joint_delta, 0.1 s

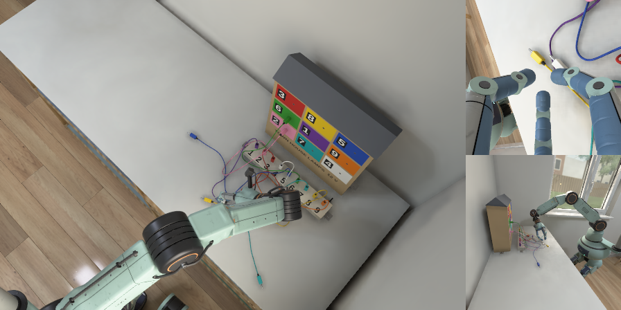R joints 26 42 76 -145 -87 -146, 470 -99 52, -18 66 -72, 20 -70 -69, 22, tips 0 -19 147, 16 9 147, -17 9 146. Torso joints 166. Base. Camera 191 -310 1284, 32 21 -92, 58 -81 1

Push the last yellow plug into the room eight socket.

R494493516503512499501t500500500i500500500m500500500 B500500500
